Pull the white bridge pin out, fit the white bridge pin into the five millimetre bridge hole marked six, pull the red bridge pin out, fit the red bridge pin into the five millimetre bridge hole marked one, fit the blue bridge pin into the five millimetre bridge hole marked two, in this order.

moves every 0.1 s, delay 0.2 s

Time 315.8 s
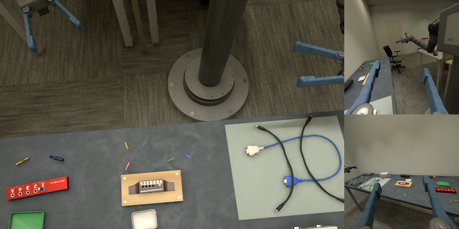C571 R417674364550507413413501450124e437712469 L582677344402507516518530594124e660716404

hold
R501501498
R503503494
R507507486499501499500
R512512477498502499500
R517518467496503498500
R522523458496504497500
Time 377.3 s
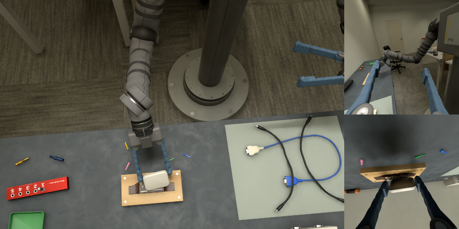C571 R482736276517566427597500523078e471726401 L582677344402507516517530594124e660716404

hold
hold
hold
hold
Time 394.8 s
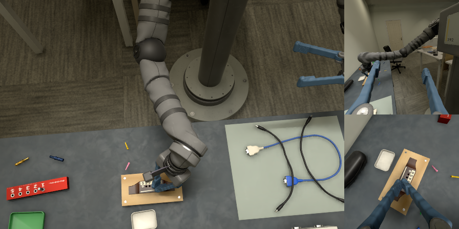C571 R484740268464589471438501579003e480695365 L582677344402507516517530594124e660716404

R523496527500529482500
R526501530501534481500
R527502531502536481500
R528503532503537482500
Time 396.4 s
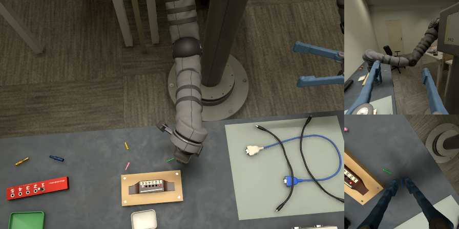C571 R508747295500600500545500589022e510708374 L582677344402507516517530594124e660716404

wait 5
R500501500500499500491
R500502499
R500504499500498500500
R499505499500498500500
R500506500500498500500
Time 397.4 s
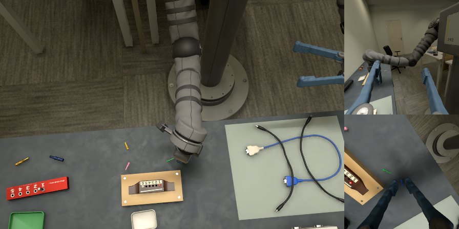C571 R508747295500600500544500590015e509708374 L582677344402507516517530594124e660716404

R500508500
R500508500500499500500
R499508500
R499507500
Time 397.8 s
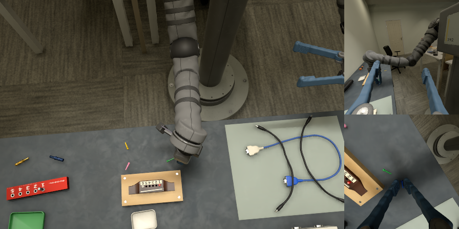C571 R508749295500600500542500591013e507709375 L582677344402507516517530594124e660716404

hold
R500507500
R500507500500500500494
hold
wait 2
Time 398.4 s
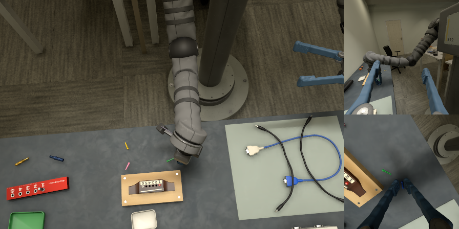C571 R508750295500600500542500591013e507709375 L582677345402507516518530594124e660716404

hold
R499506500
hold
hold
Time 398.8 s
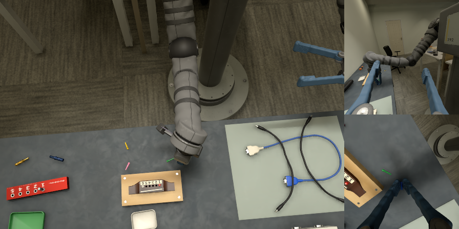C571 R508750295500600500542500591006e507709375 L582677345402507516517530594124e660716404

R499504500
R499501500
R499495500
R499489500
R497484497500499500500
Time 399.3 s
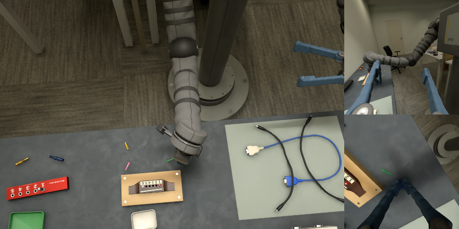C571 R508750295500600500542500591006e507709375 L582677344402507516517530594124e660716404

R494483493499498501500
R485487484499496502500
R477492476498494503500
R471496470497493503500
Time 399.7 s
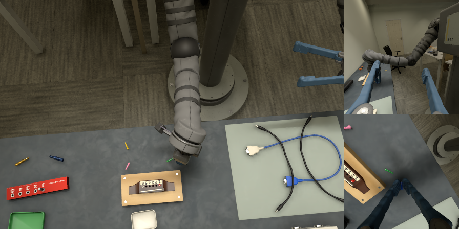C571 R507746294500600500541500591006e508707373 L582677344402507516518530594124e660716404

R469498468497492503500
R473499472497493503500
R478499478497495502500
R487500487497497501500
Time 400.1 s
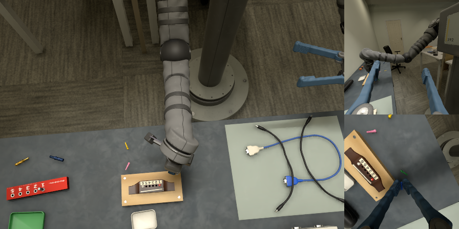C571 R498744285497600497534504594006e499701367 L582677344402507516517530594124e660716404

hold
R498500498
hold
hold
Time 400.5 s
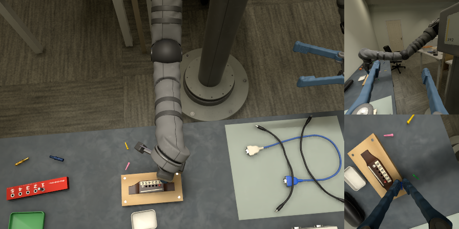C571 R492744279495600495529507595006e493697364 L582677344402507516517530594124e660716404

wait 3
R500502500
R500505501
R500507501
R499507501500500500504
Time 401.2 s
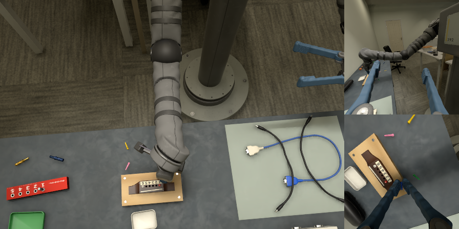C571 R492744279495600494529507595006e493697365 L582677344402507516517530594124e660716404

hold
hold
hold
hold
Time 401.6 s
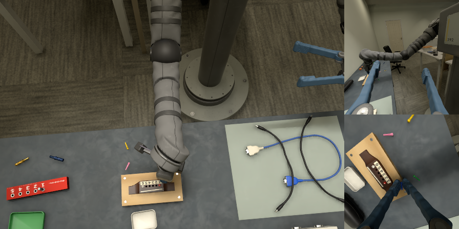C571 R492745280495600494529507595006e492698365 L582677344402507516517530594124e660716404

R500503502
hold
hold
hold
hold
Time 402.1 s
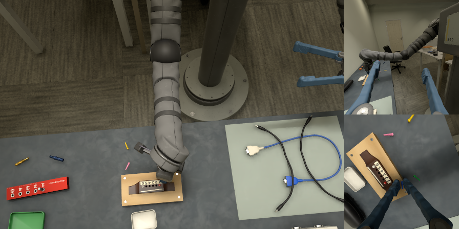C571 R492745279495600494529508595009e492698365 L582677344402507516517530594124e660716404

hold
R498503502
R495503502
R493503502498498500500
R491503502495497501500
R492504501489495501500
R494504501484493501500
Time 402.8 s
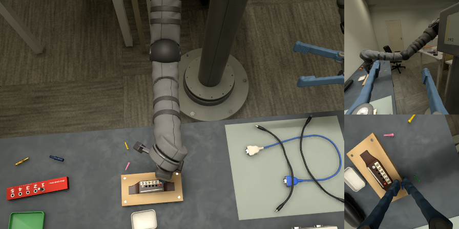C571 R491745280496600492528509596010e492699366 L582677344402507516517530594124e660716404

R496505501481491499500
R498505501481490498500
R499506501485492498500
R501505500489494498500
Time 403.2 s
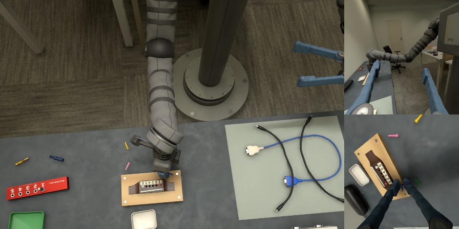C571 R490746280497596474520526594010e487709374 L582677344402507516517530594124e660716404

hold
R501502500498498499500
hold
hold
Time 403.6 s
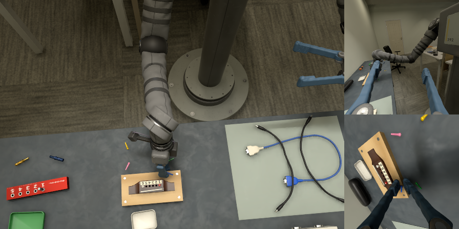C571 R489746280501592462515538591010e481716383 L582677344402507516517530594124e660716404

hold
R501502500500500500503
R501502500500500500503
R501502500501500500503
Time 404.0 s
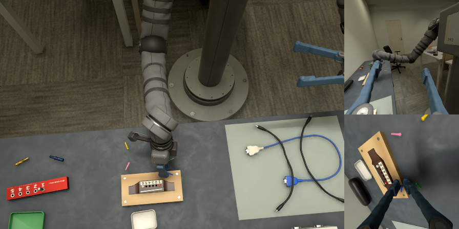C571 R489746280501592462514538591010e481716383 L582677344402507516517530594124e660716404

R501502500501499499503
R501502499501500499496
hold
R501502499500500500500
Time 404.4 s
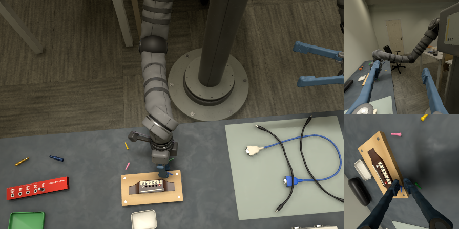C571 R489746280501592462514537592013e481716383 L582677344402507516517530594124e660716404

hold
hold
R501502500500500500497
hold
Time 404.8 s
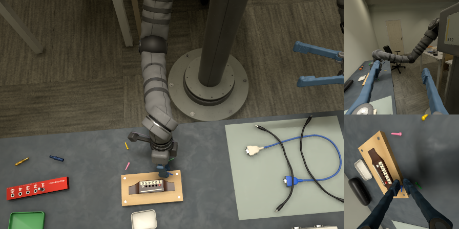C571 R490746280501592462514538592009e481716383 L582677344402507516517530594124e660716404

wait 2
R500502500
R499502500
R498502500
R497502500
R497502500501501499500
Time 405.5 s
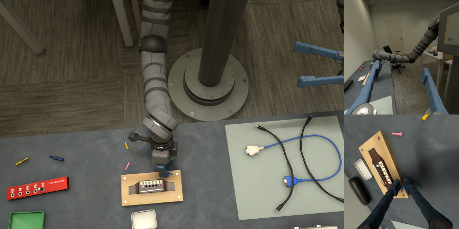C571 R490746280501592461513538591008e481716383 L582677344402507516517530594124e660716404

hold
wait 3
R500500500500500500500
hold
hold
